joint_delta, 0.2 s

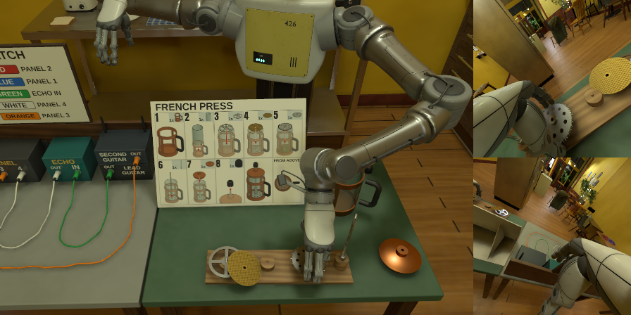R joints -9 89 51 123 -86 94 -150, 383 -412 325, 0 0 -100, 100 0 0, 104, tips 9 -10 133, 25 112 135, 7 113 135, -11 113 131. L joints 71 54 -71 86 -131 67 -109, 732 225 39, 3 1 -100, -96 -26 -3, 82, tips 11 -2 133, 25 -100 135, 7 -101 135, -11 -45 64. Torso joints 667. Base. Camera 1242 217 803, -71 -23 -67, -30 95 -2

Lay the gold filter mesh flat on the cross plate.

R500500499499500499499500 L528468503481508527501485t500493501i500503501m500502500r500500500 B500500500
